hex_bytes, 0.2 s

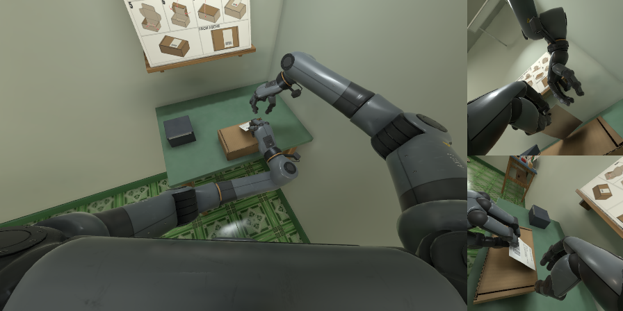R 121 497 537, 1 100 -1, -97 1 23, 30, tips 17 23 124, 26 70 125, 6 70 124, -13 40 67. L 86 504 446, -38 50 78, 23 87 -44, 0, tips 17 -43 122, 24 -56 124, 6 -55 124, -14 -42 56. Base. Head 2 58. Camera 1445, 0 85 53, 100 0 0

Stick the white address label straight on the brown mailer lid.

8128277F07FE7F77E9AF08008008008008008008008008008008008007E180E7F97F77C17E0FFF800800800800800800800800800800800800800800800800800
